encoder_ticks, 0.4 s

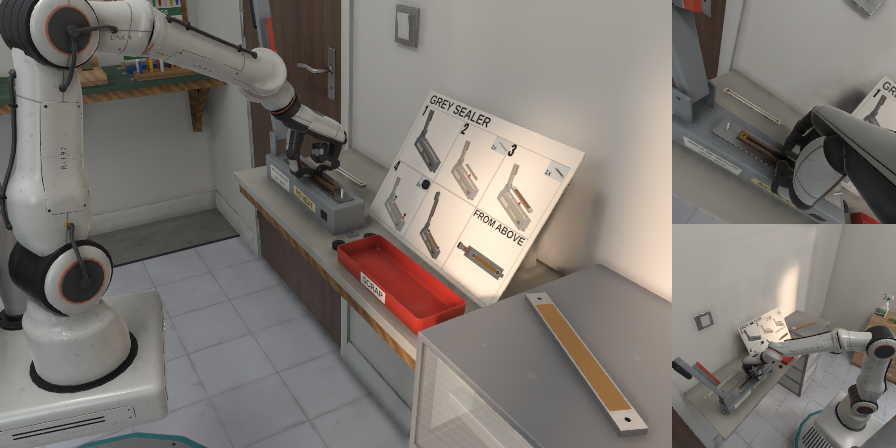R joints -36 4 111 -30 35 30, 552 334 71, -1 7 -100, 97 23 0, 1, tips 25 50 155, 27 82 157, 9 63 90, -14 60 80, -31 60 72. Torso joints 349. Base. Camera 255 -848 592, 25 85 -47, 96 -28 0
1644,2098,3308,1710,2448,2384,1,25,50,155,27,82,157,9,63,90,-14,60,80,-31,60,72,349,0,0,2048

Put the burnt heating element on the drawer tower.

1644,2092,3298,1714,2465,2369,0,26,63,149,28,70,151,9,64,89,-14,62,79,-30,60,72,349,0,0,2048
